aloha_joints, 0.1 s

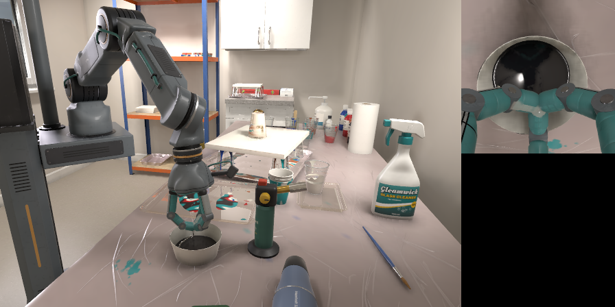R joints 81 62 67 -13 50 47, 162 -656 62, 2 -13 -99, -78 -62 7, 0, tips 0 -6 134, 6 4 134, -7 4 135. Torso joints 523. Camera -75 -1163 401, 51 81 -29, 84 -54 1
[1.416, 1.077, 1.177, -0.229, 0.875, 0.821, 0.00, 0.000, -0.006, 0.134, 0.006, 0.004, 0.134, -0.007, 0.004, 0.135, 0.523]

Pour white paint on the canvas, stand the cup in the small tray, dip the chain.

[1.418, 1.106, 1.178, -0.218, 0.837, 0.829, 0.00, 0.000, 0.001, 0.129, -0.004, -0.002, 0.127, 0.003, -0.002, 0.127, 0.523]
